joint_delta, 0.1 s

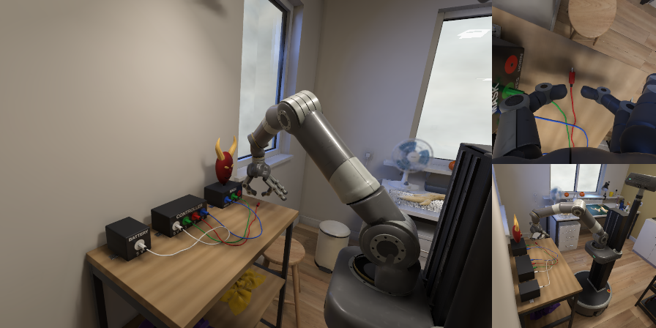R joints 2 39 -41 87 2 69 100, 577 -345 911, -2 -14 -99, -97 -26 5, 22, tips 0 -24 158, 30 125 157, 0 22 160, -30 125 157. Torso joints 658. Base. Camera 128 614 1342, 47 -85 -25, -87 -50 5

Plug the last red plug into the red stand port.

R503513499492499508506501t500500500i500500501m500500500r500500500 B500500500
